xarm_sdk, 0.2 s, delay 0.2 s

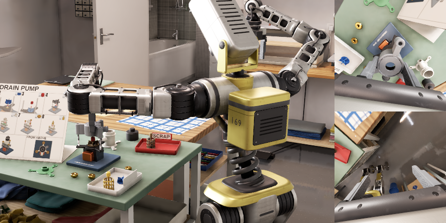R 370 -350 360, 0 0 -100, 0 -100 0, 110. L 470 328 146, 0 0 -100, 89 -45 0, 60. Base. Camera -1167 1028 704, 81 -51 -27, -53 -85 0
right.set_servo_cartesian([369.7, -350.0, 359.6, -180.0, 0.0, -0.1])
right.set_gripper_position(850)
left.set_servo_cartesian([469.9, 328.4, 145.5, 179.7, 0.2, 63.3])
left.set_gripper_position(465)
base.move(0.0, 0.0, 0.0)

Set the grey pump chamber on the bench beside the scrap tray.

right.set_servo_cartesian([369.7, -350.4, 359.7, -180.0, 0.0, -0.1])
left.set_servo_cartesian([457.3, 306.0, 196.4, 179.9, 0.2, 63.3])
left.set_gripper_position(388)
